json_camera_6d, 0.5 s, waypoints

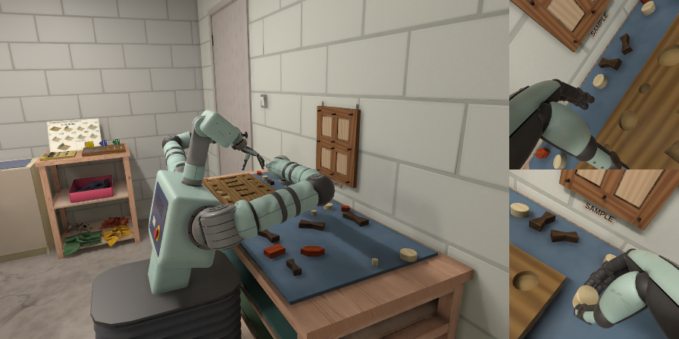R 156 113 1357, -12 81 57, 92 -14 38, 21, tips 13 22 104, 18 55 105, 4 55 104. L -8 -8 1619, 3 97 26, -99 7 -14, 81, tips 13 10 103, 18 -89 104, 3 -90 105. Base. Camera 568, -3 -96 -27
{"right": {"position": [0.156, 0.113, 1.357], "rotation": [-0.386, -0.567, 0.728, 0.915, -0.136, 0.379], "gripper": 0.021, "thumb": [0.013, 0.022, 0.104], "index": [0.018, 0.055, 0.105], "middle": [0.004, 0.055, 0.104]}, "left": {"position": [-0.008, -0.008, 1.619], "rotation": [0.154, 0.253, -0.955, -0.988, 0.067, -0.142], "gripper": 0.081, "thumb": [0.013, 0.010, 0.103], "index": [0.018, -0.089, 0.104], "middle": [0.003, -0.090, 0.105]}, "base": [0.000, 0.000, 0.000]}

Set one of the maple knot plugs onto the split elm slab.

{"right": {"position": [0.154, 0.112, 1.359], "rotation": [-0.380, -0.564, 0.733, 0.917, -0.130, 0.376], "gripper": 0.006, "thumb": [0.014, 0.035, 0.100], "index": [0.017, 0.046, 0.103], "middle": [0.003, 0.051, 0.103]}, "left": {"position": [-0.009, -0.008, 1.621], "rotation": [0.167, 0.254, -0.953, -0.985, 0.074, -0.154], "gripper": 0.081, "thumb": [0.013, 0.010, 0.103], "index": [0.018, -0.089, 0.104], "middle": [0.003, -0.090, 0.105]}, "base": [0.000, 0.074, -0.001]}
